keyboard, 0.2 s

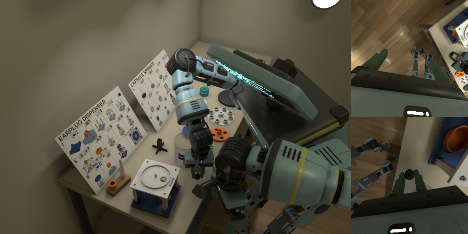R 98 956 794, -1 100 0, -100 -1 -7, 25. L 133 691 454, 0 100 1, -23 -1 97, 110. Base. Camera 1048, 0 63 78, 100 -1 0

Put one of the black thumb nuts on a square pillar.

R> a19 r37 s17 q7 x10
